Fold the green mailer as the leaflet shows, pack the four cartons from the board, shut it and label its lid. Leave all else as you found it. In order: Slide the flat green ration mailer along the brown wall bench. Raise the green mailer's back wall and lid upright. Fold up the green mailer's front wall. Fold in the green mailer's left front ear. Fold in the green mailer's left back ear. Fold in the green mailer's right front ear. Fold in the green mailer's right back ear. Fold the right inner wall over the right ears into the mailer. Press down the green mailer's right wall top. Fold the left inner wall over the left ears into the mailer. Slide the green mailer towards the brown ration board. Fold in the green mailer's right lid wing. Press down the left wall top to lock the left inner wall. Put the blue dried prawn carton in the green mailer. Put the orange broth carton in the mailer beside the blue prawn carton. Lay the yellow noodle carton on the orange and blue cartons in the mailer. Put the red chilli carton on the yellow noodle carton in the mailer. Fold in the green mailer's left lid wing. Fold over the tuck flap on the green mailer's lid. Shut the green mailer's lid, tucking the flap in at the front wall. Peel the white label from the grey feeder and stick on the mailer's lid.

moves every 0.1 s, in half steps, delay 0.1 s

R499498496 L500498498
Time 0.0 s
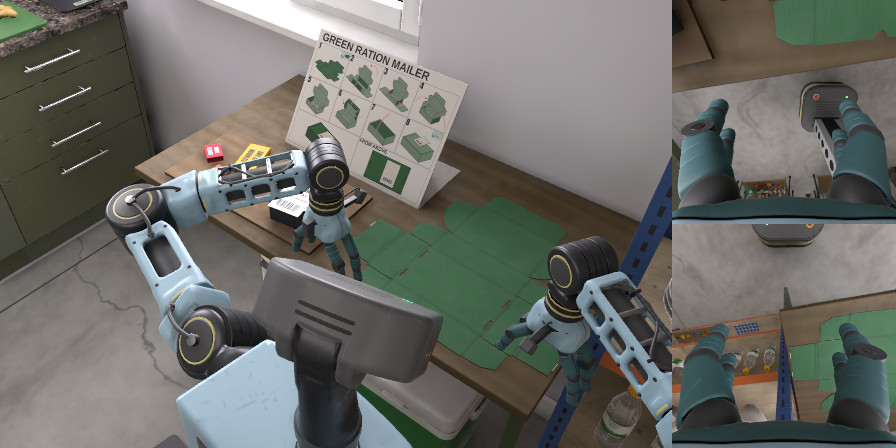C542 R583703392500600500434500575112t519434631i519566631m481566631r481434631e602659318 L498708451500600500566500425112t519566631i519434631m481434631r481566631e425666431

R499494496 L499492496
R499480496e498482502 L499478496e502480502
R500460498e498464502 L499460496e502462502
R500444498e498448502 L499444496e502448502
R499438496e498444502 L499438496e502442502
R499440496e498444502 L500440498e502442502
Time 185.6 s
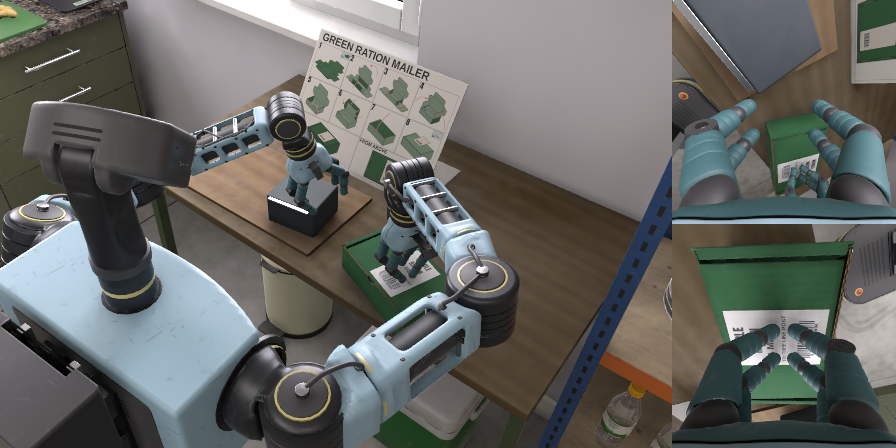C542 R533716455503600501413503451007t518489631i519512631m481512631r481488631e549652379 L496703494529594516583467546058t519537631i519463631m481463631r481537631e409677471

R470514476
R486526488
R493528495
R498520498
R498510498
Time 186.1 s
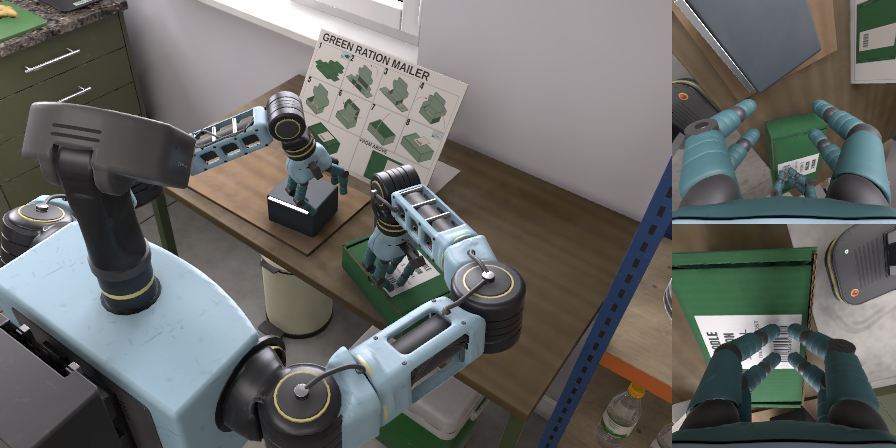C542 R528719451503600502413503451007t518489631i519511631m481512631r481489631e550653378 L496703493529594516582466545058t519537631i519463631m481463631r481537631e409677471

R500490498e497490505
R503468495
R505444495
R505432493
R501448494
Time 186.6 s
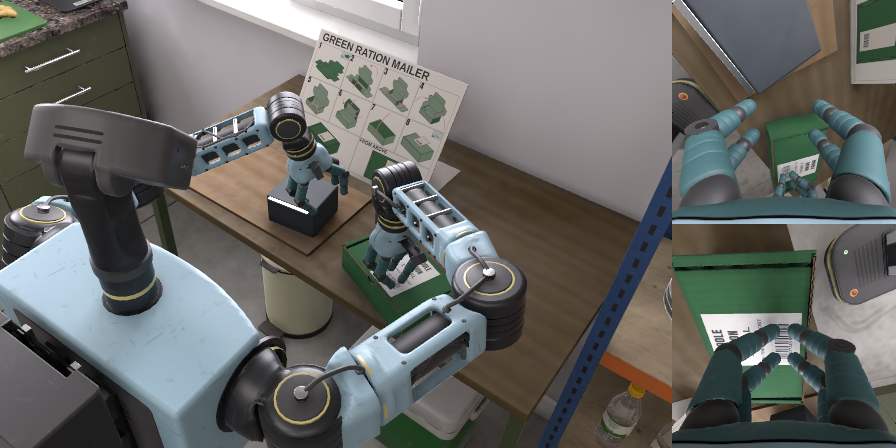C542 R529714451503600501413503451007t518489631i519512631m481512631r481489631e550649377 L496703494529594516583467546058t519537631i519463631m481463631r481537631e409678471

R499470496
hold
hold
hold
hold
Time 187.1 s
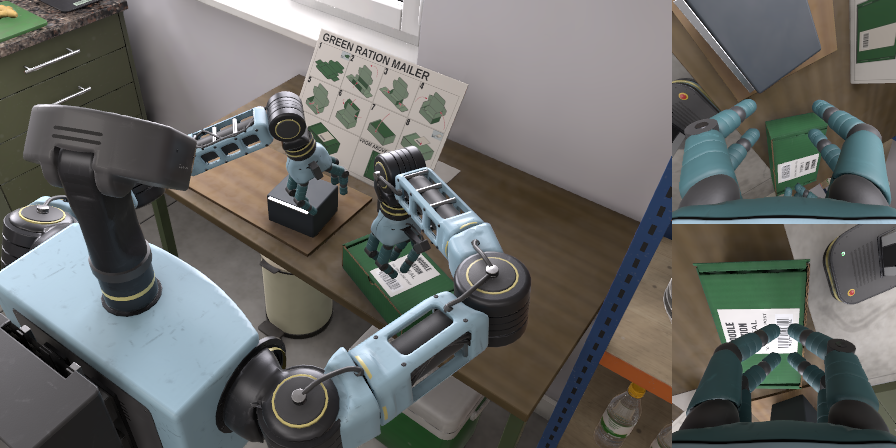C542 R529709451503600501413503451007t518489631i519512631m481512631r481489631e550648376 L496703493529594516582466545058t519537631i519463631m481463631r481537631e409678471

hold
hold
hold
L499498496
hold
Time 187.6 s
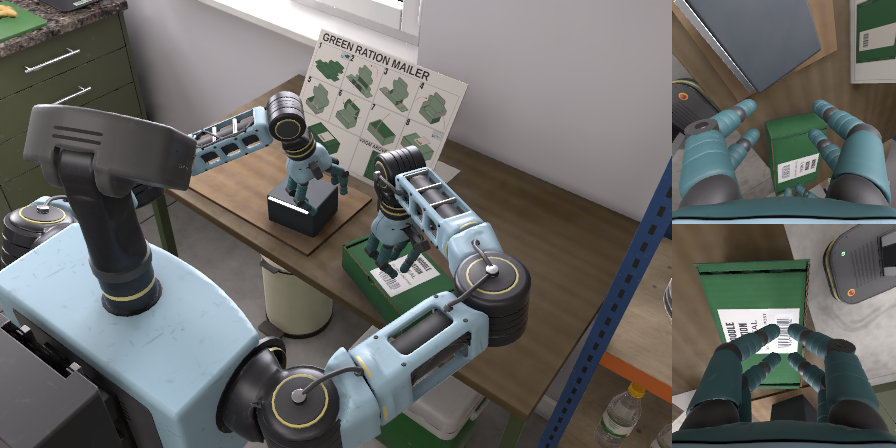C542 R529708451503600501413503451007t518489631i519512631m481512631r481489631e550648376 L496703493529594516582466545058t519537631i519463631m481463631r481537631e409678471

hold
hold
R519492467507500503500t500494500i500506500m500506500r500494500
R540484435511500508500t500482500i500518500m500518500r500482500
R556478408516498512500t500477500i500525500m500525500r500475500
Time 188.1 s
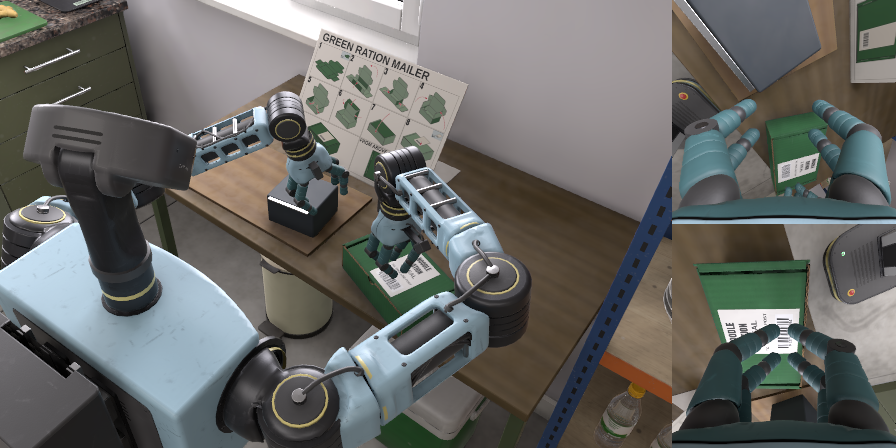C542 R531708449502600503413503451012t518486631i519514632m481514631r481486631e553648371 L496703493529594516582466546058t519537631i519463631m481463631r481537631e409678471

R563474397518498513500t500480500
R562474395518498513500
R563474397518498513500
R561476397518498513500
R557478402516498514500e500508368
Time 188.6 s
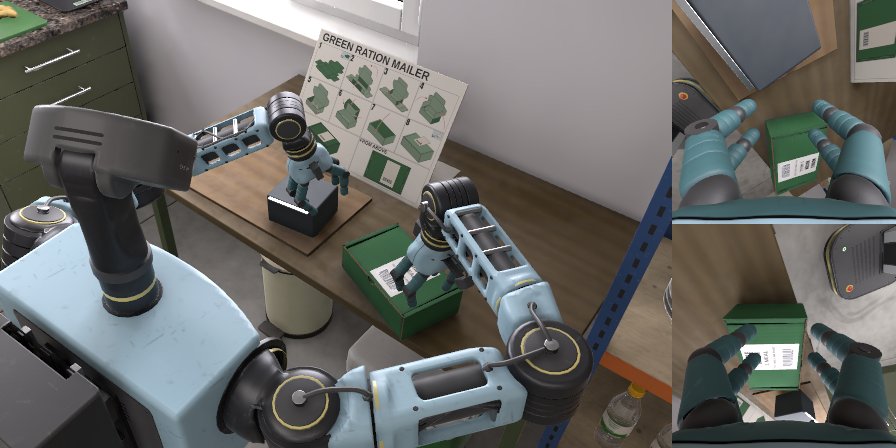C542 R544703429493598516413502451057t518463631i519537632m481537631r481464631e561650341 L496703493529594516582466545058t519537631i519463631m481463631r481537631e409678471

R541484429e496506408
R522490460
hold
R500498498500500500500
hold
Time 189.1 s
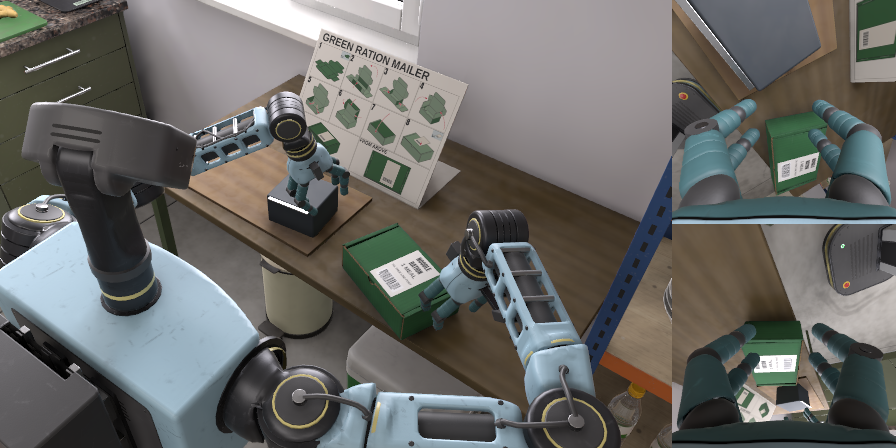C542 R551701418487597522413500450058t518463631i519537631m481537631r481463631e561651330 L496703493529594516582466545058t519537631i519463631m481463631r481537631e409677470

hold
hold
hold
hold
hold
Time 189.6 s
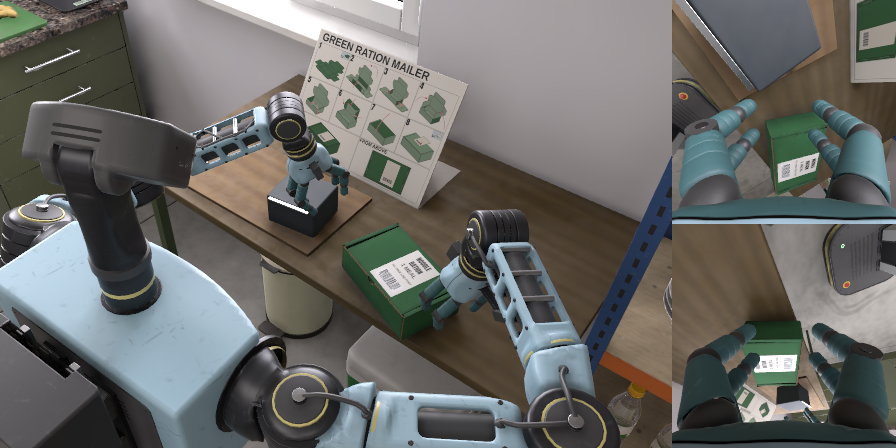C542 R551700418487597522413500450058t518463631i519537631m481537631r481463631e561651329 L496703493529594516582466545058t519537631i519463631m481463631r481537631e409677470

hold
hold
hold
hold
hold
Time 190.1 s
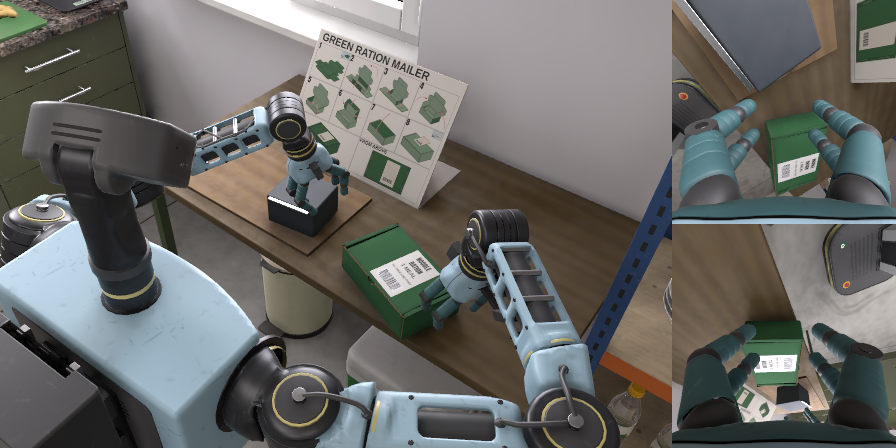C542 R551700418487597522413500450058t518463631i519537631m481537631r481463631e561651329 L496703493529594516582466545058t519537631i519463631m481463631r481537631e409677470

hold
hold
hold
hold
hold
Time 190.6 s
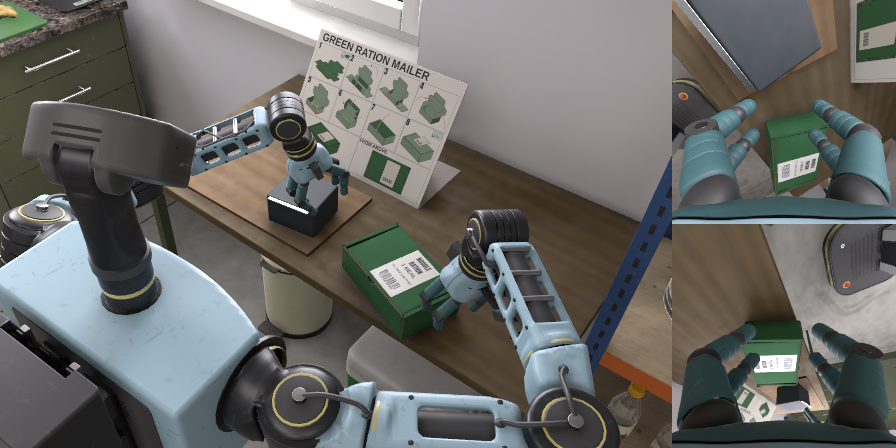C542 R551700418487597522413500450058t518463631i519537631m481537631r481463631e561651329 L496703493529594516582466545058t519537631i519463631m481463631r481537631e409677470

done
